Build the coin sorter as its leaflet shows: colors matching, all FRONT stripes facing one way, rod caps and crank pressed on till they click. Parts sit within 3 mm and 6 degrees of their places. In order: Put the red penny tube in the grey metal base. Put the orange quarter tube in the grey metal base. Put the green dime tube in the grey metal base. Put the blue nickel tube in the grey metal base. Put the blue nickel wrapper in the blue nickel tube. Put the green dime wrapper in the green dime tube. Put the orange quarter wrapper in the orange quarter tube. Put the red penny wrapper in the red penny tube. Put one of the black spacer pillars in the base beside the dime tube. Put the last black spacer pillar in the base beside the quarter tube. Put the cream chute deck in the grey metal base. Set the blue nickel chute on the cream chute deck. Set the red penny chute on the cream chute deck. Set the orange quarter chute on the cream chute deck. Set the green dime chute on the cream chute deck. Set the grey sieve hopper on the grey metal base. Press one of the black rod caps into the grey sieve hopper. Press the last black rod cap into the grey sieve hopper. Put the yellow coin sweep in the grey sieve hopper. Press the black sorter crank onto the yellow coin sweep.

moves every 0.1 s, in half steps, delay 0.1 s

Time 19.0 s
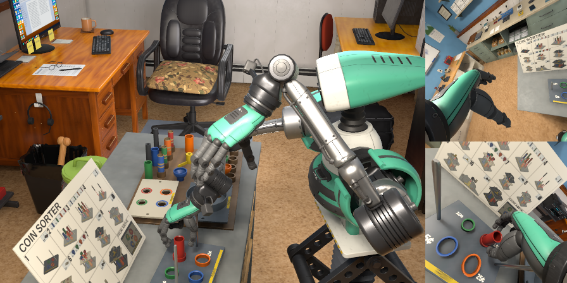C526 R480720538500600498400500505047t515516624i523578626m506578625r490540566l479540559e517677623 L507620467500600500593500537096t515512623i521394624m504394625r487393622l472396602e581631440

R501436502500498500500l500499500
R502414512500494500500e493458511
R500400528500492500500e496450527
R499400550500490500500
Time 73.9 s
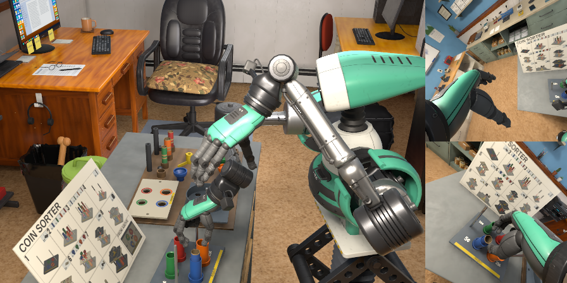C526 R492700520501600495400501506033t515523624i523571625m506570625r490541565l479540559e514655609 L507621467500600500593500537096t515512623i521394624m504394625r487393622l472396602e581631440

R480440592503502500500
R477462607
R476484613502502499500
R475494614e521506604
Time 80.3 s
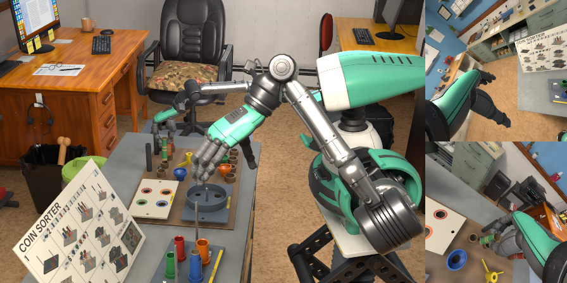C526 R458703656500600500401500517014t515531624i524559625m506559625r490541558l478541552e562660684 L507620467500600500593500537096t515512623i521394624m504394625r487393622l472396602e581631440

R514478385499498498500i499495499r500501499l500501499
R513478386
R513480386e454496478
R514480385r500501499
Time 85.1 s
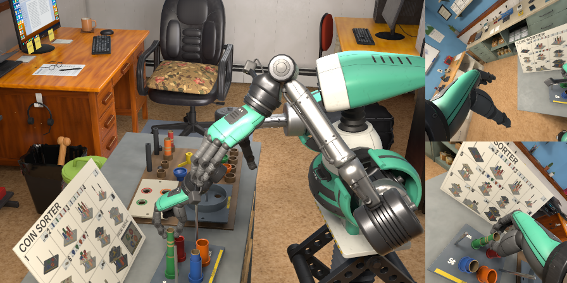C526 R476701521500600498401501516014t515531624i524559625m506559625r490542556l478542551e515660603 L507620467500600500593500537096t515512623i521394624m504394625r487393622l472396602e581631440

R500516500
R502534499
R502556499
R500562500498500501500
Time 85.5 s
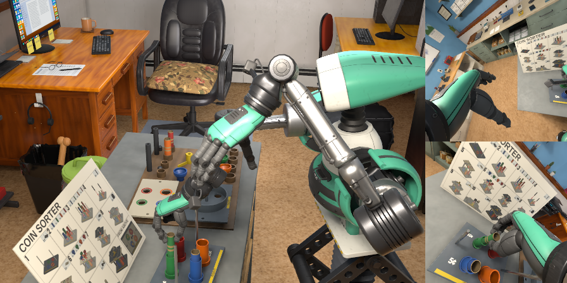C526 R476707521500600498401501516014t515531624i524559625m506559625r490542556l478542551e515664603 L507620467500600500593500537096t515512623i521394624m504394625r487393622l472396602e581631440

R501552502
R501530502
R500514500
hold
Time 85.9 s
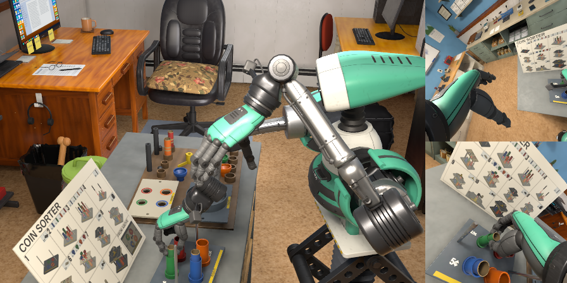C526 R476715521500600497401501516014t515531624i524559625m506559625r490542556l478542551e515668604 L507620467500600500593500537096t515512623i521394624m504394625r487393622l472396602e581631440

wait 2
Rt501505499i500497499m500498499
Rt500499500i500499500m500499500
Ri500501500m500501500
Rt500499500i500502500m500502500
Rt500498500i500503500m500503500
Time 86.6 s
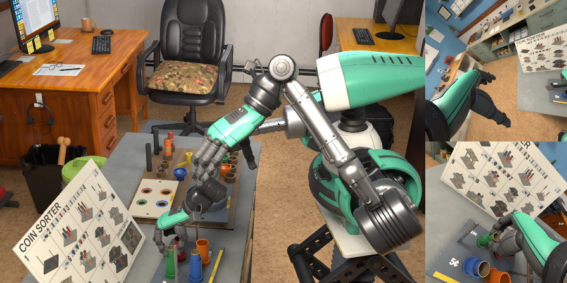C526 R476715521500600497401501516017t515529624i524561626m507561625r490542556l478542551e515668604 L507620467500600500593500537096t515512623i521394624m504394625r487393622l472396602e581631440

Rt500497500i500503500m500503500
Rt500492500i500511500m500510500r500500503l501498502
Rt500492500i500511500m500511500r500499504l500499503
Rt500495500r500497504l501498506
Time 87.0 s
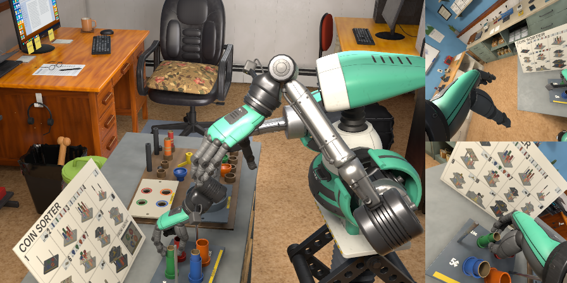C526 R476715521500600497401501516033t515522624i524570626m507570625r490542559l478540553e515668604 L507620467500600500593500537096t515512623i521394624m504394625r487393622l472396602e581631440

Rr500499505
Rr500499505l500500503
Rr500501503l500500502
Rr500500502l500500502
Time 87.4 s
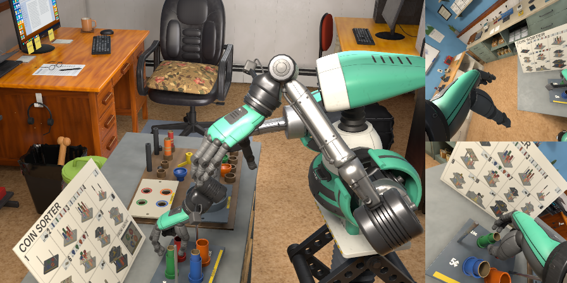C526 R476715521500600497401501516038t515521624i524573626m507573625r490540564l478540558e515668604 L507620467500600500593500537096t515512623i521394624m504394625r487393622l472396602e581631440

Rr500500502
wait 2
R501492502e498488501
R501480502
R501462507
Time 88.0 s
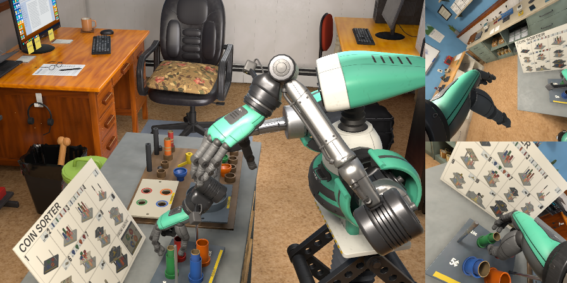C526 R476714521500600497401500516038t515521624i524573626m507573625r490540566l479539559e515666604 L507620467500600500593500537096t515512623i521394624m504394625r487393622l472396602e581631440

R498446520500498500500
R495446548
R490464583
R488486608502498499500e501494602
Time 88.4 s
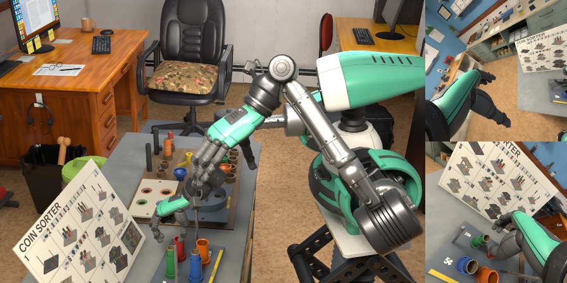C526 R475704528500600497401500515038t515521624i524573626m507573625r490540566l479539559e514663614 L507621466500600500593500537096t515512623i521394624m504394625r487393622l472396602e581631440

R487496617e509496612
R490498617502498499500e518498610
R489498615502498499500e526502608
R489496615e534500601
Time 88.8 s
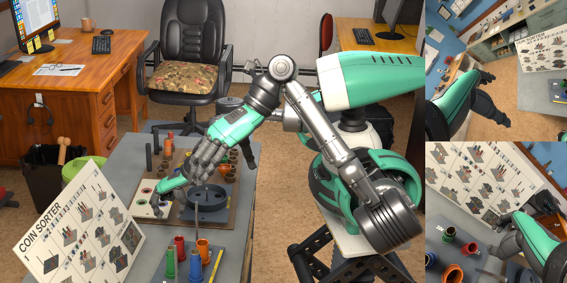C526 R472703552500600497401500514038t515521624i524573626m507574625r490540566l479539559e517662637 L507621467500600500593500537096t515512623i521394624m504394625r487393622l472396602e581631440

R489498615502498499500e541500598
R489498615e549500594
R487496617500498500500e556498591
R487496617500498500500e561496584
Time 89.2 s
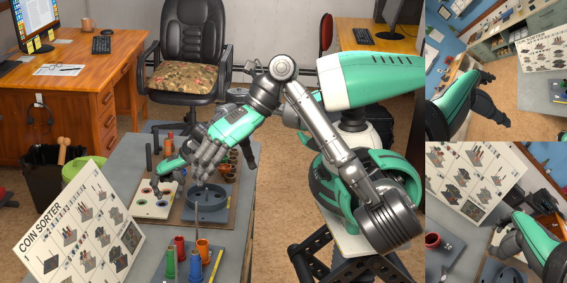C526 R470703573500600498401500512038t515521624i524573626m507574625r490540566l479539559e524663652 L507620467500600500593500537096t515512623i521394624m504394625r487393622l472396602e581631440

R487498617502498499500e564496575
R489498615502498499500e567496569
R490498617e569496562
R490498617500498500500e567496554
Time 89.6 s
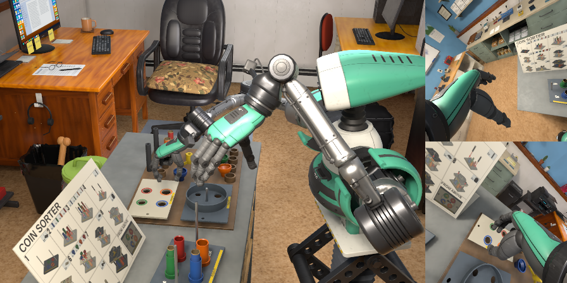C526 R467702597500600498401500511038t515521624i524573626m507574625r490540566l479539559e538662669 L507620467500600500593500537096t515512623i521394624m504394625r487393622l472396602e581631440

R487496617e566494546
R489498615500498500500e567494541
R489496615
R490498617503498500500
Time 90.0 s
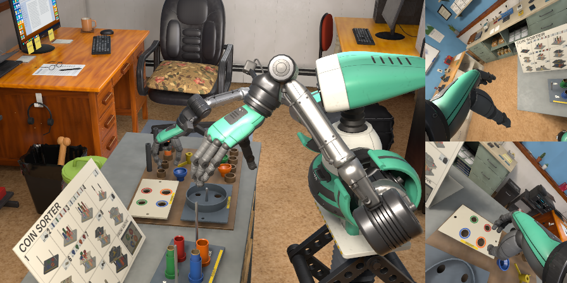C526 R464702625500600498400500509038t515521624i524573626m507574625r490540566l479539559e555660681 L507620467500600500593500537096t515512623i521394624m504394625r487393622l472396602e581631440

R490498617
R489498615500498500500 L500500500
R487500617500498500500
R487498617
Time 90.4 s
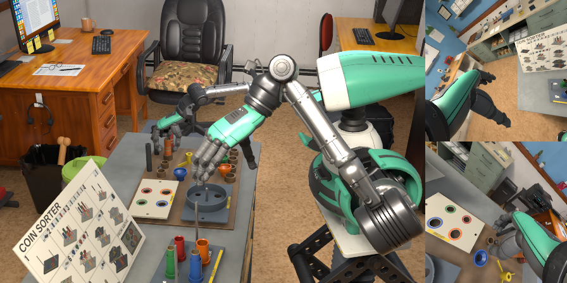C526 R461702649500600499400500507038t515521624i524573626m507574625r490540566l479539559e564659684 L507620467500600500593500537096t515512623i521394624m504394625r487393622l472396602e581631440

R489498615501498502500
R490498614
R489498615
R490508604500498500500
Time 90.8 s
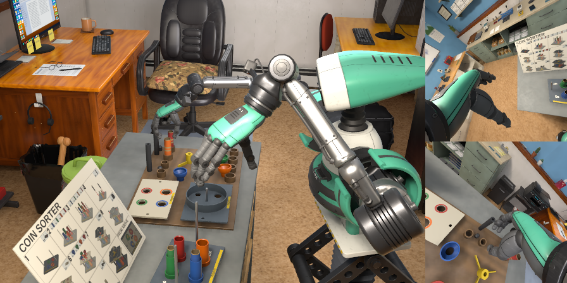C526 R459701673500600499400500506038t515521624i524573626m507574625r490540566l479539559e567659685 L508620467500600500593500537096t515512623i521394624m504394625r487393622l472396602e581631440

R493526583
R495536553
R497532525503500500500
R499522506
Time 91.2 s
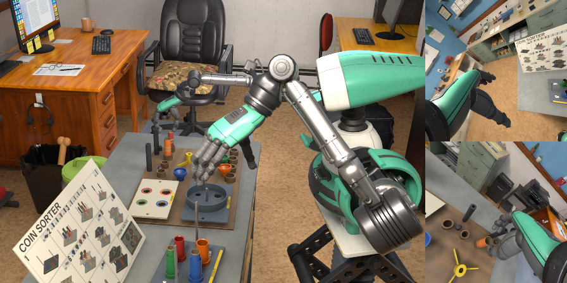C526 R457707689500600499400500505038t515521624i524573626m507574625r490540566l479539559e565660685 L507620467500600500593500537096t515512623i521394624m504394625r487393622l472396602e581631440

R500512497
hold
hold
R501500502
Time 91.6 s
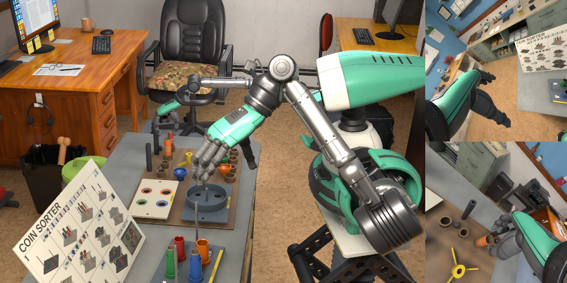C526 R457709689500600500400500505038t515521624i524573626m507574625r490540566l479539559e566660685 L507620467500600500593500537096t515512623i521394624m504394625r487393622l472396602e581631440

hold
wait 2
R502508499
R503518500498500501500
R503530500
